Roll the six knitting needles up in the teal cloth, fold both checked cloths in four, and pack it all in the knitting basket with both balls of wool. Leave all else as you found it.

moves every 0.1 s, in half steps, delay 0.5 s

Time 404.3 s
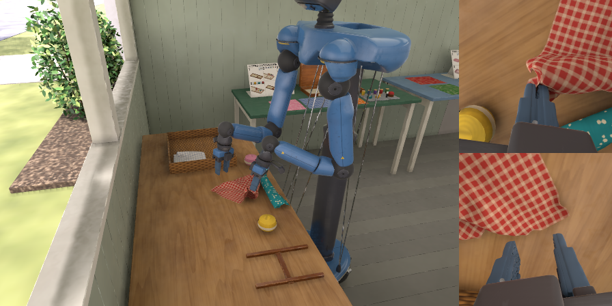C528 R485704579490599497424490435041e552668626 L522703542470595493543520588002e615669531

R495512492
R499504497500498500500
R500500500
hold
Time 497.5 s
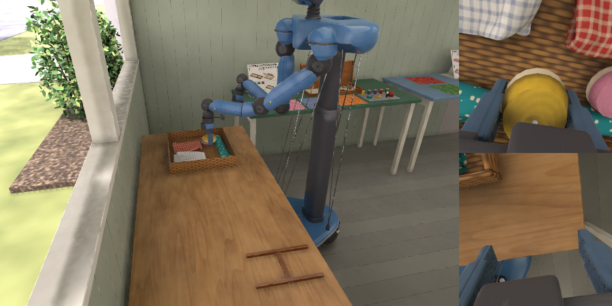C528 R507692755480598495479500598094e582671726 L466706674500600500478500598064e540640645

L501522503
L501532503
L501536503500500500508
L502536504
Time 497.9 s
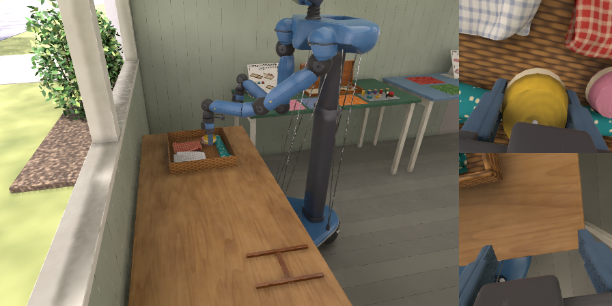C528 R507692755480598495479500598094e582671726 L466706674500600500478500598064e540641645

L501532506
L501526503
L500520500
L500516500
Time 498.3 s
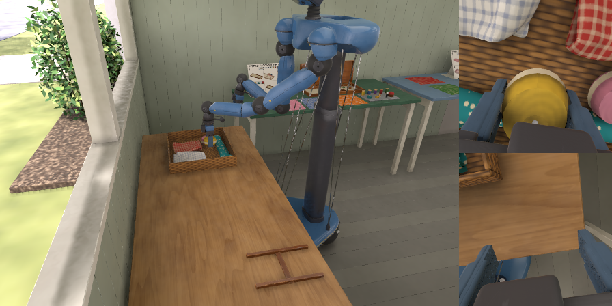C528 R507692755480598495479500598094e582671726 L466711674500600500478500598064e539639646

L501514498
L501510498
L500506500
hold
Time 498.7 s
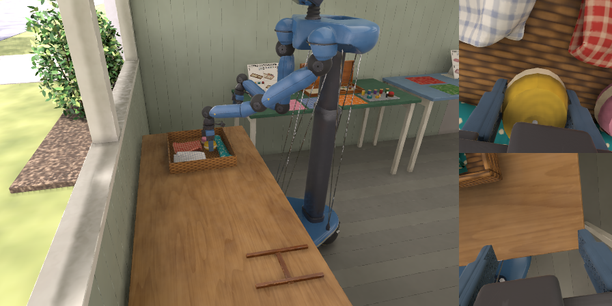C528 R506692755480598495479500598094e582671726 L466719675500600500478500598064e537636647

hold
hold
L500500500
hold
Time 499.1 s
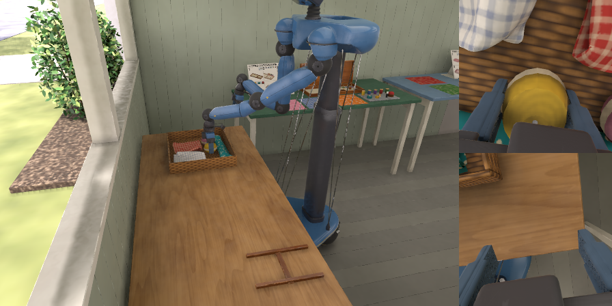C528 R506692755480598495479500598094e582671726 L466722675500600500478500598063e535634648

L500498500500500500490
hold
L500500500500500500515
hold
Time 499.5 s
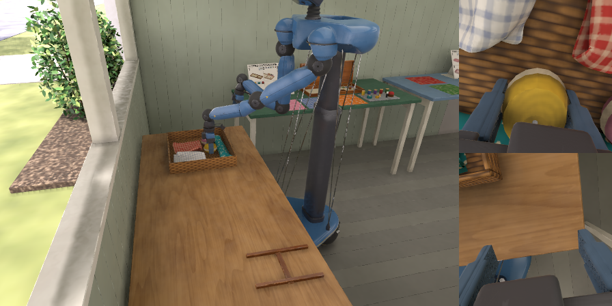C528 R507692755480598495479500598094e582671726 L466722675500600500478500598063e535633648

hold
hold
hold
hold
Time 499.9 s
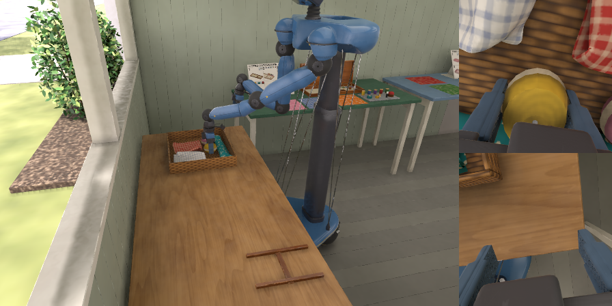C528 R506692755480598495479500598094e582671726 L466722675500600500478500598063e535633648

L502500501500500500516
hold
hold
hold
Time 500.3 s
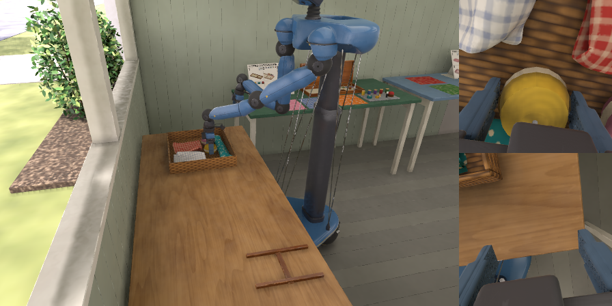C528 R507692755480598495479500598094e582671726 L466722675500600500478500598078e534632648

hold
hold
hold
hold
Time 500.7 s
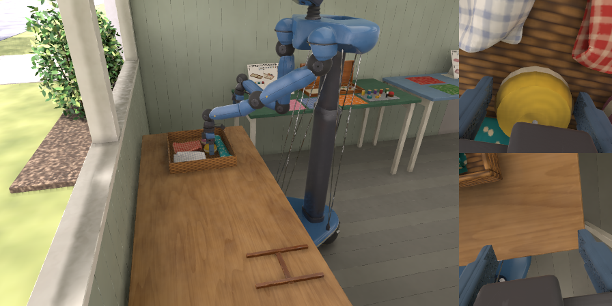C528 R507692755480598495479500598094e582671726 L466722675500600500478500598094e534633648

L499472497
L499444497
L502430497
L503422495
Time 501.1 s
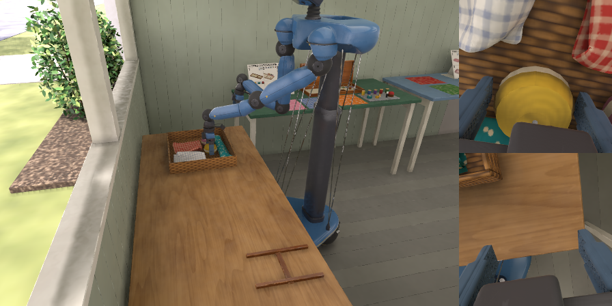C528 R507692755480598495479500598094e582671726 L466722675500600500478500598094e534633648

L508426488501500503500
L517436480498500506500
L529448469497500508500
L534460462497500508500
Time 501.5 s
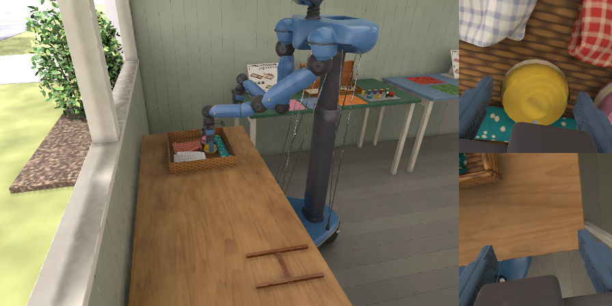C528 R506692755480598495479500598094e582671726 L466714675500600500478500598094e538638647

L537476457498500506500
L540488457497500505500
R500500500 L543494452497500505500
L547494449498500503500
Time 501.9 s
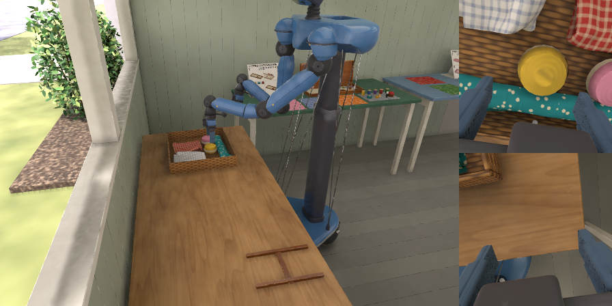C528 R506692755480598495479500598094e582671726 L469699672496600500478499598094e544645644

L552496445498500503500
L554496442500500504500
L558496440500500504500
L560496436
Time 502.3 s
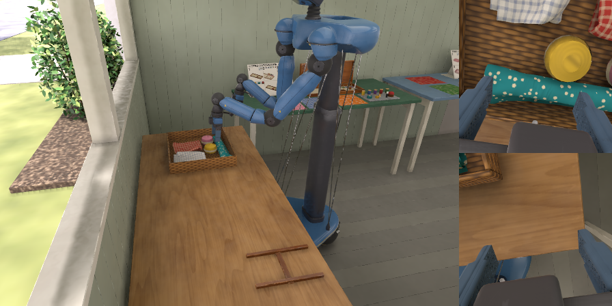C528 R507692755480598495479500598094e582671726 L477694663491600499478499598094e554655638

L560498436499500502500
L560498436498500503500
L561498435
L560498436499500502500
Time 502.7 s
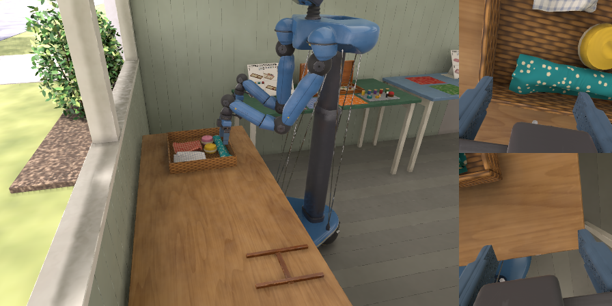C528 R507692755480598495479500598094e582671726 L489693650487599498479499598094e567663632

L556498439498500503500
L556498439
L554498442499498502500
L551500447499498502500
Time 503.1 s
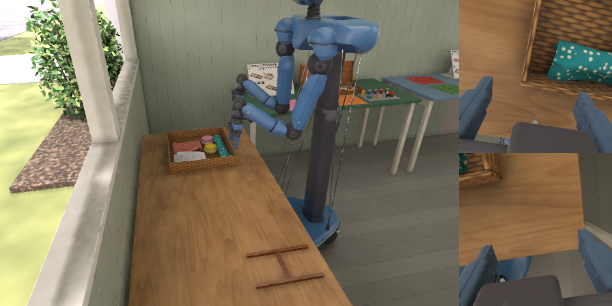C528 R506692755480598495479500598094e582671726 L502692636484599497479499598094e581668625

L546500451499500502500
L541498455499500502500
L537498462
L533500467497500501500
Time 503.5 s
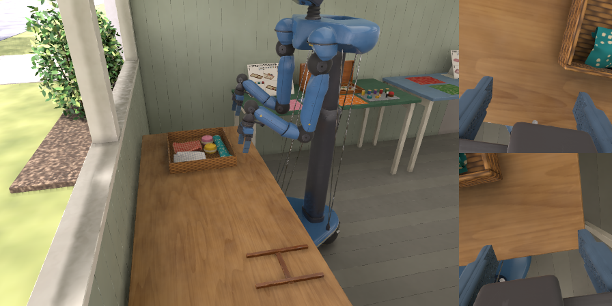C528 R507692755480598495479500598094e582671726 L515692622482598497479499598094e595671621

L525500473
L517500480
L511500490500500500500
hold
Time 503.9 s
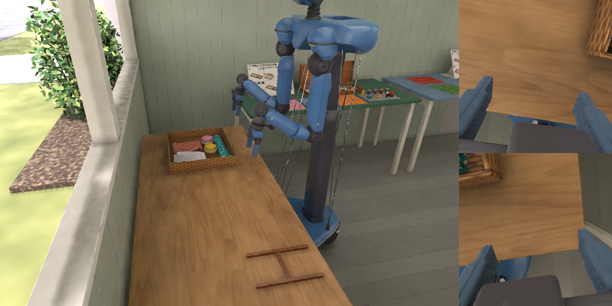C528 R507692755480598495479500598094e582671726 L525692612481598497478499598094e606671621

hold
hold
hold
hold
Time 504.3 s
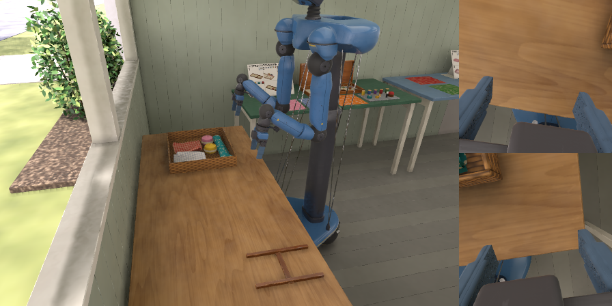C528 R507692755480598495479500598094e582671726 L531692606480598496478499598094e612671622

hold
hold
hold
hold
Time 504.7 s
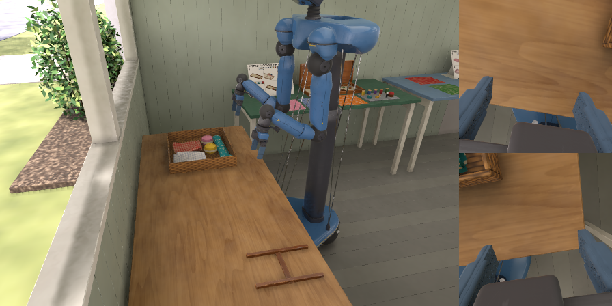C528 R507692755480598495479500598094e582671726 L531692606480598496478499598094e612671623

hold
hold
hold
hold
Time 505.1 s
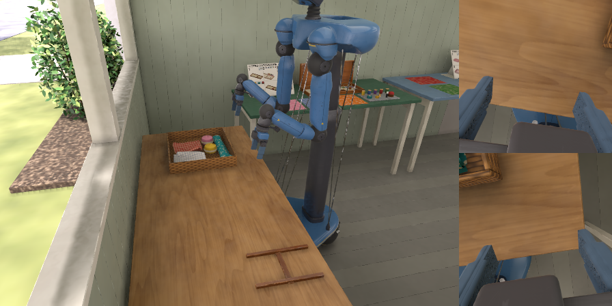C528 R507692755480598495479500598094e582671726 L531692606480598496478499598094e612671623

done
